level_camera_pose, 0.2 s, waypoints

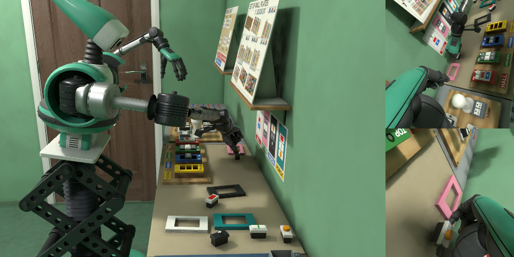R 182 512 1368, 49 87 -1, 3 -1 100, 25, tips 15 18 124, 15 72 125, 7 44 68, -10 41 61, -21 39 55. L -102 244 1636, 2 100 1, -73 1 68, 96, tips 15 12 123, 21 -106 124, 4 -106 125, -13 -107 122, -28 -104 102. Base. Camera 546, 0 29 96, 100 0 0
R546628592549587499503499600025t500500500i500500500m500500500r500500500l500500500 L474561659502600501427501568096t500500500i500500500m500500500r500500500l500500500 B500500500

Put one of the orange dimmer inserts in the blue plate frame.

R541616589549587500501500600010t501512498i501488498m500500497r500501496l500500497 L474561659502600501426500567096
